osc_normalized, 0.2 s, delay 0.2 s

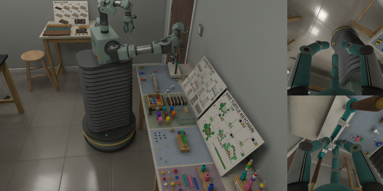R 585 -164 972, 0 0 -100, -93 36 0, 12, tips 0 -24 148, 8 5 148, -7 5 147. L 328 318 1036, 0 0 -100, 76 -65 0, 32, tips 0 24 146, 21 -12 147, -21 -12 147. Base. Camera -359 -1689 1867, 32 73 -61, 93 -38 3

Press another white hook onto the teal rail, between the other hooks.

[0.001, 0.003, -0.024, -0.011, 0.037, -0.018, 1.00, 0.000, 0.000, 0.000, 0.000, 0.000, 0.000, 0.000, 0.000, 0.000, 0.000, 0.000, 0.000, 0.000, 0.000, 0.000, 0.54, 0.000, 0.000, 0.000, 0.000, 0.000, 0.000, 0.000, 0.000, 0.000, 0.000, 0.000, 0.000]
